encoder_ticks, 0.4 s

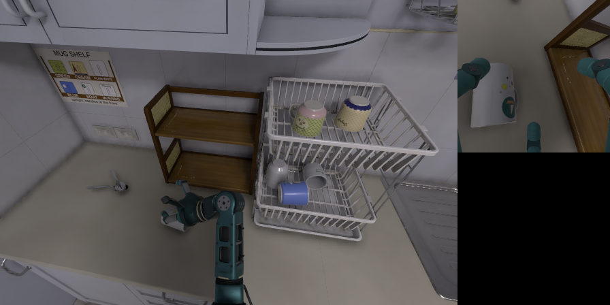R joints 2 16 109 63 -104 49, 546 157 122, 66 51 -54, 67 -73 13, 109, tips 0 -63 153, 54 31 153, -54 31 152. Torso joints 672. Base. Head -1 41. Camera 114 -2 725, 75 -2 -66, -2 -100 0
2071,2225,3287,2767,863,2604,109,0,-63,153,54,31,153,-54,31,152,672,0,0,2048,2033,2519

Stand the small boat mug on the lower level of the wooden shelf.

2176,2140,3230,3011,1031,2883,109,0,-63,153,55,31,153,-54,31,152,672,0,0,2048,2033,2519
